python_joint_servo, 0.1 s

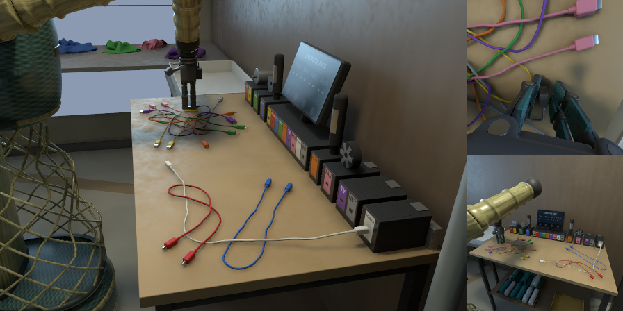R joints 109 12 57 109 -80 -57 -90, 612 109 23, 0 0 -100, 4 100 0, 26. Torso joints 660. Base. Camera 564 -1401 523, 13 89 -43, 99 -13 2
arm.servo_j([1.903, 0.209, 0.995, 1.899, -1.388, -1.001, -1.565])
arm.gripper.move(0.026)
torso.move(0.660)
base.move(0.000, 0.000, 0.000)

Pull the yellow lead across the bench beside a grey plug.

arm.servo_j([1.926, 0.221, 1.019, 1.908, -1.362, -1.035, -1.584])
